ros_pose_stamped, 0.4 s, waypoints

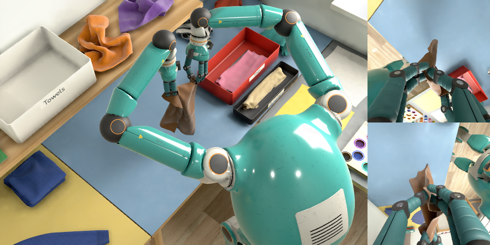R 443 103 290, -27 28 -92, -90 -42 13, 0, tips 0 -5 146, 12 5 147, -12 4 148. L 412 211 337, -1 -2 -100, 94 -35 0, 0, tips 0 5 144, 12 -7 146, -12 -7 146. Base. Camera -539 610 1614, 52 -24 -82, -47 -88 -4
right_pose: {position: {x: 0.4434, y: 0.1031, z: 0.2901}, orientation: {x: -0.820, y: 0.538, z: 0.191, w: 0.044}}
right_gripper: {position: 0.0000}
right_thumb: {thumb_x: 0.0000, thumb_y: -0.0051, thumb_z: 0.1461}
right_index: {index_x: 0.0115, index_y: 0.0050, index_z: 0.1470}
right_middle: {middle_x: -0.0115, middle_y: 0.0044, middle_z: 0.1479}
left_pose: {position: {x: 0.4121, y: 0.2112, z: 0.3367}, orientation: {x: 0.823, y: 0.568, z: -0.009, w: 0.007}}
left_gripper: {position: 0.0000}
left_thumb: {thumb_x: 0.0000, thumb_y: 0.0051, thumb_z: 0.1436}
left_index: {index_x: 0.0115, index_y: -0.0074, index_z: 0.1457}
left_middle: {middle_x: -0.0115, middle_y: -0.0071, middle_z: 0.1458}
base: {forward: 0.0000, left: 0.0000, turn_left: 0.000}

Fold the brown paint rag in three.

right_pose: {position: {x: 0.4498, y: 0.1042, z: 0.2980}, orientation: {x: -0.825, y: 0.547, z: 0.139, w: 0.025}}
right_gripper: {position: 0.0005}
right_thumb: {thumb_x: 0.0000, thumb_y: 0.0083, thumb_z: 0.1396}
right_index: {index_x: 0.0115, index_y: -0.0052, index_z: 0.1425}
right_middle: {middle_x: -0.0115, middle_y: -0.0073, middle_z: 0.1422}
left_pose: {position: {x: 0.4122, y: 0.2236, z: 0.3299}, orientation: {x: 0.755, y: 0.655, z: -0.008, w: 0.004}}
left_gripper: {position: 0.0004}
left_thumb: {thumb_x: 0.0000, thumb_y: -0.0011, thumb_z: 0.1405}
left_index: {index_x: 0.0115, index_y: -0.0008, index_z: 0.1428}
left_middle: {middle_x: -0.0115, middle_y: -0.0012, middle_z: 0.1435}
base: {forward: 0.0000, left: -0.0002, turn_left: 0.000}
